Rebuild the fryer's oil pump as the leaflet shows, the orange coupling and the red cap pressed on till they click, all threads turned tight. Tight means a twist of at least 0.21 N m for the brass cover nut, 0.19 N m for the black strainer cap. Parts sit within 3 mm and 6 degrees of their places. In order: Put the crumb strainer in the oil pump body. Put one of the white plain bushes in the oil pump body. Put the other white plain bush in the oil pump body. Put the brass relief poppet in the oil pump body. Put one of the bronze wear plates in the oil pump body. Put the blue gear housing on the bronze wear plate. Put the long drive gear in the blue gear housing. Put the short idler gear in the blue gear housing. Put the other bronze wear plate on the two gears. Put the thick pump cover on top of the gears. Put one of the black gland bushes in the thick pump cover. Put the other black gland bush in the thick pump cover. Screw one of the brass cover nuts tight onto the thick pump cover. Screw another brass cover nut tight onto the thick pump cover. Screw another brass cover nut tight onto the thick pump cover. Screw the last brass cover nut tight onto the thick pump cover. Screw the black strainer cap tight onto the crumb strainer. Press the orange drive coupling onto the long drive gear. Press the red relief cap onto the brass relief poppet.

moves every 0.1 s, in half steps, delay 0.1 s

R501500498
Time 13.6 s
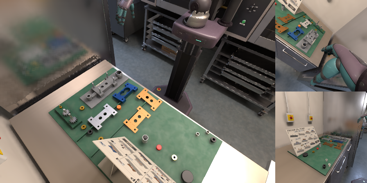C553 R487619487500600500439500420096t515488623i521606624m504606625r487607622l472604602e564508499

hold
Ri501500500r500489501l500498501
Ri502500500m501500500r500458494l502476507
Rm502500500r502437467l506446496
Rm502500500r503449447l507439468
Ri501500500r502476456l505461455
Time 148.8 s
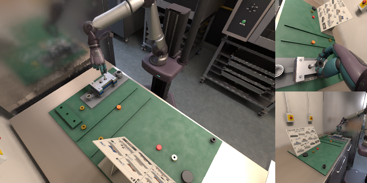C553 R451658411500600500532500405020t515526624i524560626m506562625r490543556l478542551e514581473

hold
hold
R504502501
R504508501
R504516501
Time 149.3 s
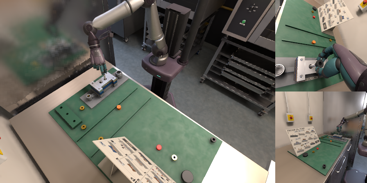C553 R452659411500600500533500405020t515526624i524560626m506562625r490543556l478542551e514581473

R504522501
R504528501
R502530501
R502530501
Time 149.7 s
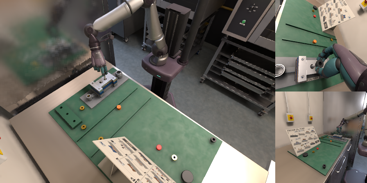C553 R452663411500600500532500405020t515526624i524560626m506562625r490543556l478542551e513581473

R502532501
R502530501
R502530501
R502530504
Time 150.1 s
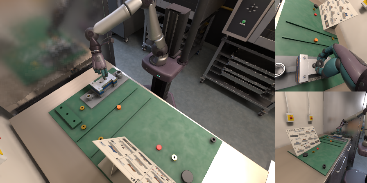C553 R452668411500600500533500405020t514526624i524560626m506562625r490543556l478542551e511582473

R503530502
R503530502
R502530501
R502524501
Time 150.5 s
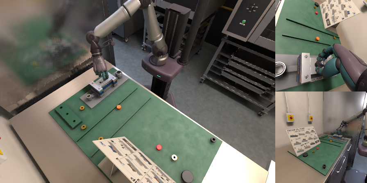C553 R452674411500600500532500405020t514526624i524560626m506562625r490543556l478542551e509583473

R502518501
hold
Rt504513497
hold
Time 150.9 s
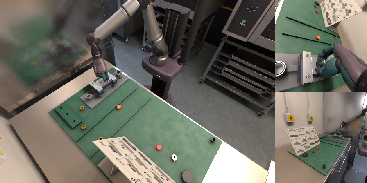C553 R452675411500600500533500405020t514526624i524560626m506562625r490543556l478542551e508583473

hold
R500488503
R500472503
R502454501
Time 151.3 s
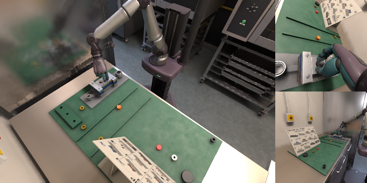C553 R452674411500600500533500405020t515526624i524561626m506562625r490543556l478542551e508583473

R503444502
R503442502
R502442501
R502444501
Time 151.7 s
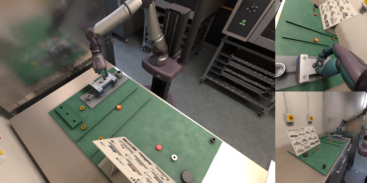C553 R452665411500600500533500405020t516526624i524561626m506562625r490543556l478542551e512582473

R502448501
R500464503
R500478503
Rt501513497
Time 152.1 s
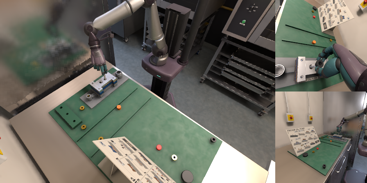C553 R452659411500600500533500405020t516526624i524561626m506562625r490543556l478542551e514581473

hold
hold
hold
hold
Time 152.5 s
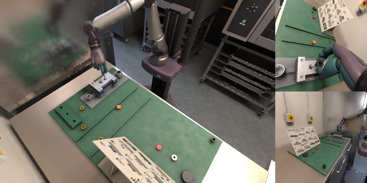C553 R452659411500600500533500405020t515526624i524561626m506562625r490543556l478542551e515581473

hold
R503500500
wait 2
R503502500
R504506498
R504516498
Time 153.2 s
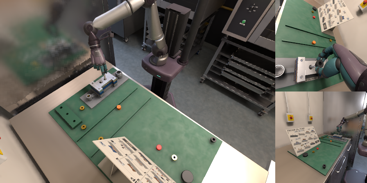C553 R452659411500600500532500405020t515526624i524561626m506562625r490543556l478542551e515581473

R503522500
R502528501
R502530501499500502500
R502530501
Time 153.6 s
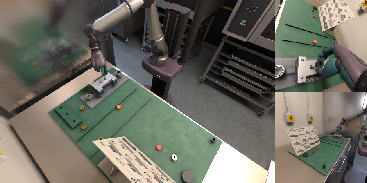C553 R452663411500600500533500405020t515526624i524561626m506562625r490543556l478542551e513581473

R502530501
R500530500
R502530501
R502532501
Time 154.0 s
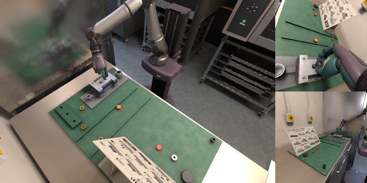C553 R452668411500600500533500405020t515526624i524561626m506562625r490543556l478542551e511582473

R502530501
R502530501
R502530501
R502524501
